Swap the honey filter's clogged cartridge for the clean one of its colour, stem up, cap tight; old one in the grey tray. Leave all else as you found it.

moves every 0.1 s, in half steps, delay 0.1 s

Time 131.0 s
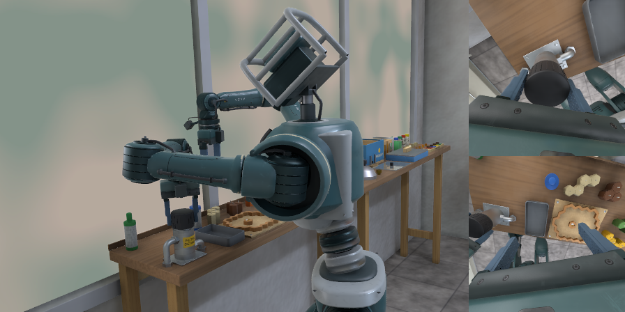C509 R476567617500600501529499596110e543513653 L456598566500600500594500533065e447537491

L500498500499392498500
L500498500499378498493
L500498500499376498504e504480503
L500498500498376497500
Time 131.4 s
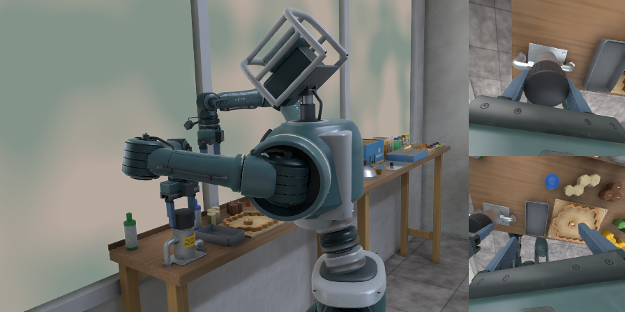C509 R476566617500600501529499596110e543513653 L456598566499600501550500586065e448535491

L500496500498376497500
L501496502498374497500
L501496502498374497500
L501496502500376496500e505480502
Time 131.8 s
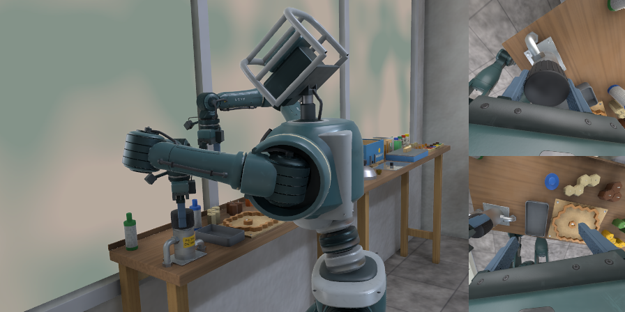C509 R476566617500600501529499596110e543513653 L456598566498600500465499594065e449531492

L501496502500376496500
L502496503500374496500
L502496503502374495500
L502496503502374495500
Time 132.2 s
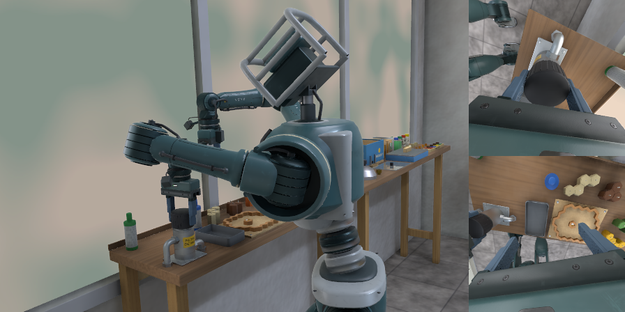C509 R476566617500600501529499596110e543513653 L456598565498600499405498532065e450527493

L500494504502374495500e508476502
L500494504502374495500
L500494504503376494500
L500494504504376495500
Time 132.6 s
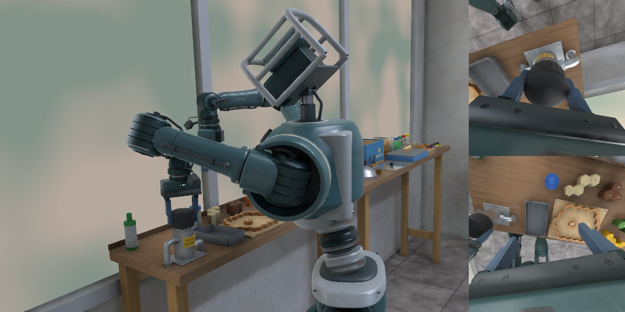C509 R476566617500600501529499596110e543513653 L456597565498600498416497446065e452522494

L500494504504374495500
L500494504504374495500e513472502
L499494503504374495500
L499494503505376497500
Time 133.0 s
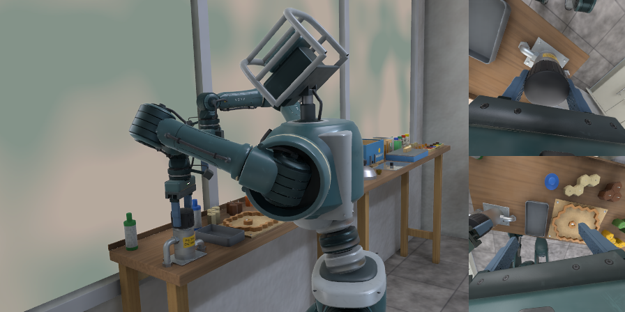C509 R476567617500600501529499596110e543513653 L456597565499600498489498401065e455517496

L499494503503376498500
L499494503503376498500
L499492503503378498500
L498492501503400501500
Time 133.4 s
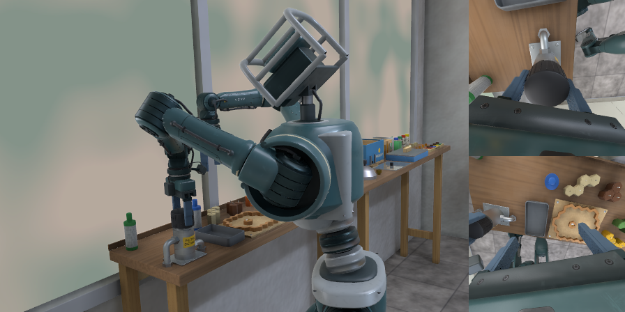C509 R476566617500600501529499596110e543513653 L456597566500600498570499428065e458511498

L498494501503426501500
L498494501503460501500
hold
L500494500503498501500
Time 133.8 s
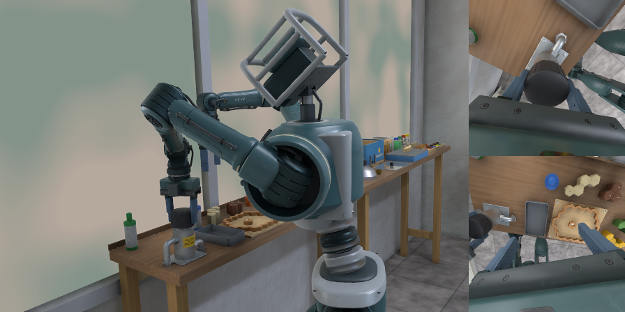C509 R476566617500600501529499596110e543513653 L456597566500600499594499466065e460509499

hold
hold
L500500500500500500500
hold
hold
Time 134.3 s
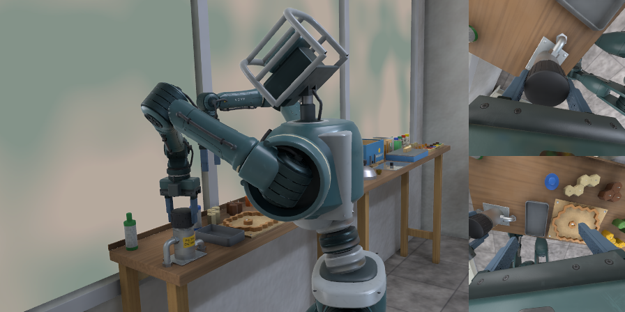C509 R476566617500600501529499596110e543513653 L456597566500600499594499466065e460509499

hold
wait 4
L500500500500504500510
L500496500503522501509
L500494500503548501500
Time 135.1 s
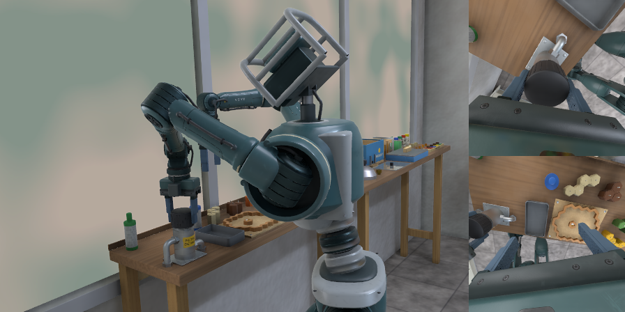C509 R476567617500600501529499596110e543513653 L456597566500600499593499464069e460509499

L500496500503580501500
L500500500501608502500
L500502500501622502500
L500500500501624502500
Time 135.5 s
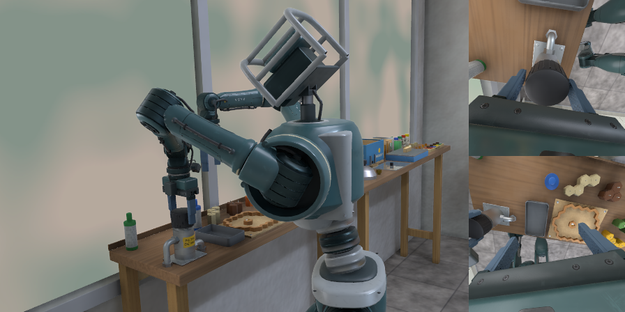C509 R476567617500600501529499596110e543513653 L456596566500600500555500416074e456514496

L500500500501624502500
L497500499501624502500
L500502500501624502500
L500500500501624502500
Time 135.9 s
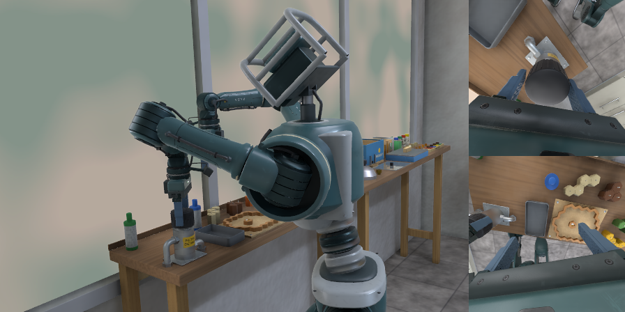C509 R476566617500600501529499596110e543513653 L456597566500600500460500409074e452521494

L500500500501624502500e491522496
L500500500501626502500
L500502500501626502500
L500502500500624500500
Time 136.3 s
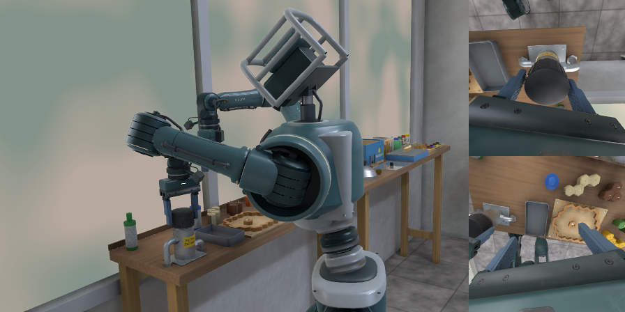C509 R476567617500600501529499596110e543513653 L456597566500600500407500464074e450526493

L500502500500624500500
L500500500501624502500e495516498
L500500500503624501500
L500500500501624502500
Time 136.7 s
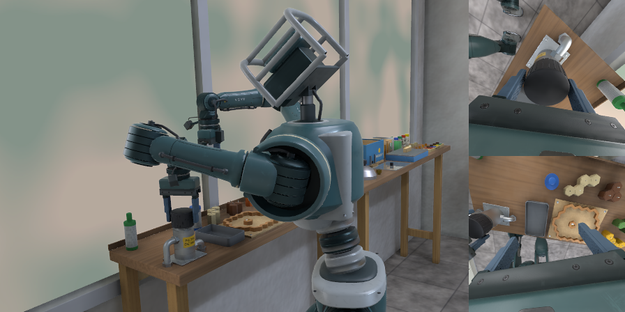C509 R476566617500600501528499596110e543513653 L456597566500600500413500549074e449530492

L500502500501626502500
L500500500501626502500
L500500500500624500500
L500500500501624502500e498510501
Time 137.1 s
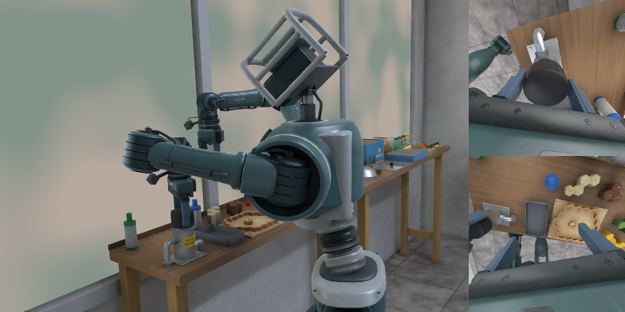C509 R476566617500600501529499596110e543513653 L456597566500600500494500600074e448534492

L500502500501624502500
L500500500501624502500
L500500500500624500500
L500500500500622500500
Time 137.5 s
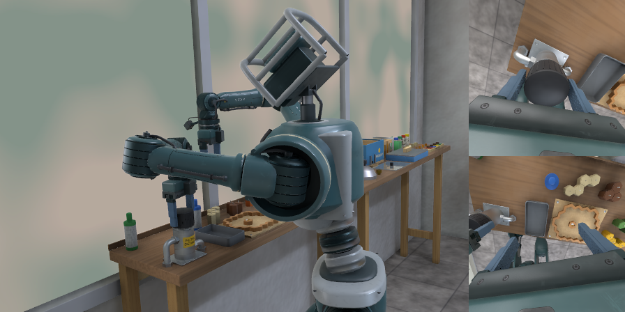C509 R476566617500600501529499596110e543513653 L456597566500600500566500575074e447537491

L500502500501600502500
L500500500501574502500
L500500500500540500500
hold
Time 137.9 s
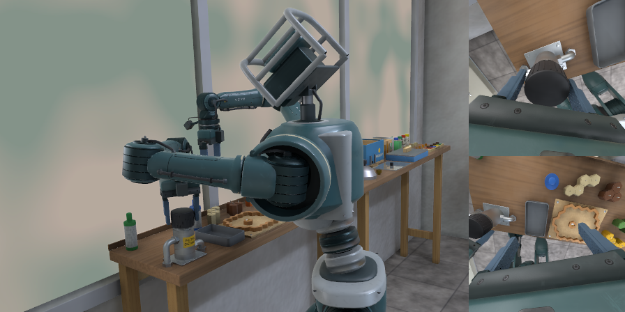C509 R476566617500600501529499596110e543513653 L456597566500600500598500518074e447538491

L500500500500502500500
L500500500
L500500500500496500487
L500500500500478500500e502488499
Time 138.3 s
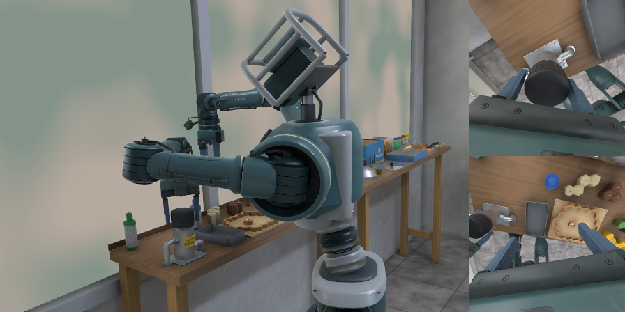C509 R476566617500600501529499596110e543513653 L456597566500600500598500518072e447538491

L500500500500452500500
L498500501500418500491
L498498501499392498500
L500498500499378498500
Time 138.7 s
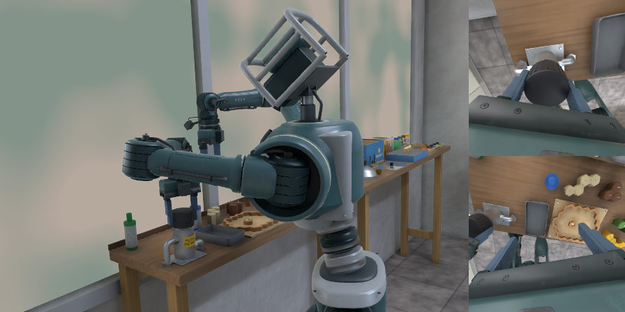C509 R476566617500600501529499596110e543513652 L456597566500600500576500565065e448536491

L500498500499376498500
L500498500498376497500
L501498502498376497500e504482503
L501498502498374497500
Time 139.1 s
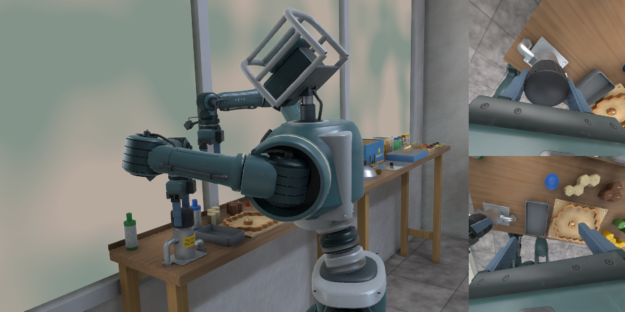C509 R476566617500600501528499596110e543513652 L456597566499600500487500599065e448533492

L501496502500374496500
L501496502500374496500
L501496502500374496500
L502496503502376495500e506480503
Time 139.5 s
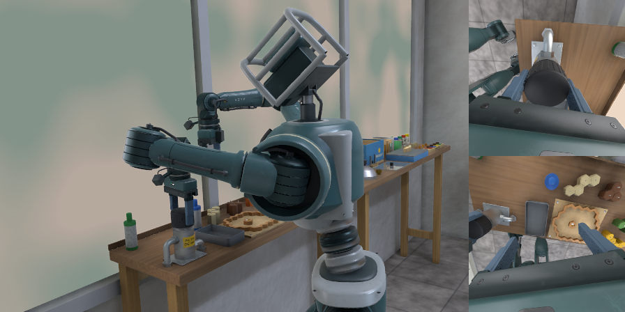C509 R476566617500600501529499596110e543513653 L456597566498600500421499561065e449530492

L500496504502376495500
L500496504502374495500
L500496504502374495500
L500496504503374494500
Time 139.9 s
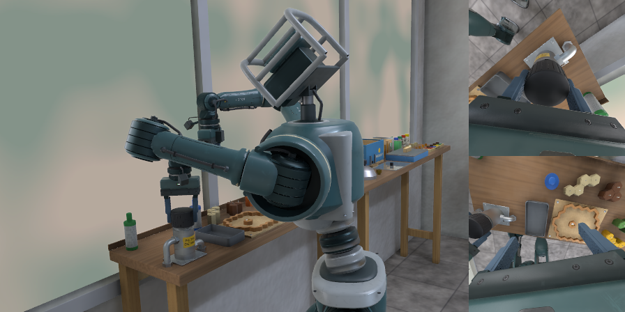C509 R476566617500600501529499596110e543513653 L456597565498600498406498466065e451525493

L500494504504376495500e509474500
L500494504504376495500
L500494504504374495500
L497494504504374495500
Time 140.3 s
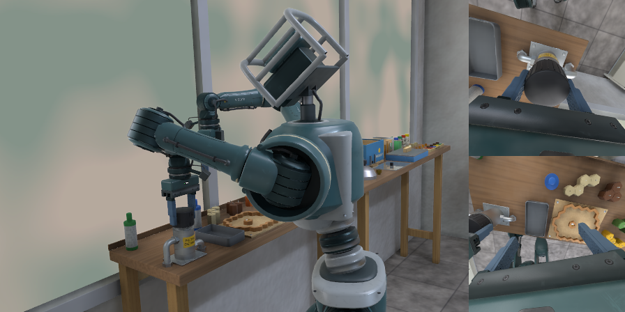C509 R476566617500600501529499596110e543513653 L456597565499600498457497410065e453520495

L497494504505374497500
L497494504503374498500
L499494503503374498500e518464504
L499494503503376498500
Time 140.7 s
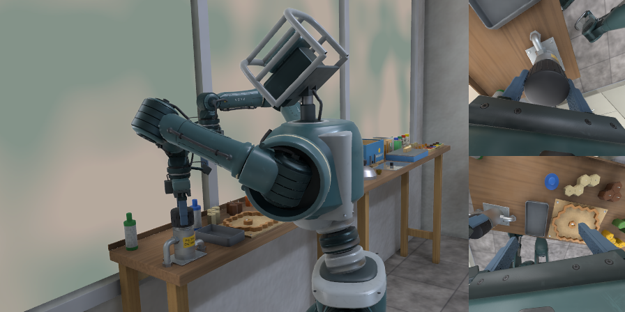C509 R476566617500600501528499596110e543513653 L456596566500600499543499410065e456515496

L499498503500380500500
L500500500499400498500
L499498498500428500500
L501500497500460500500
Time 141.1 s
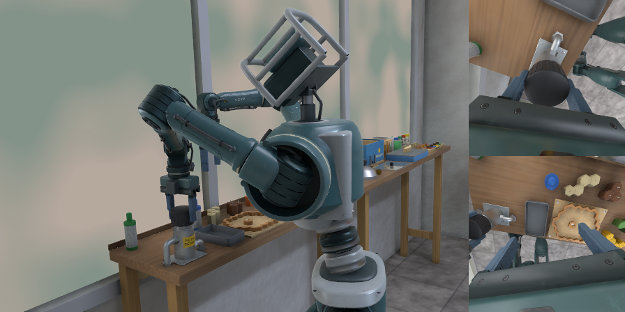C509 R476567617500600501529499596110e543513653 L456595566500600500593500464065e460509498

hold
hold
hold
R500500500500500500460 L500488500
R500500500500500500460 L500476500
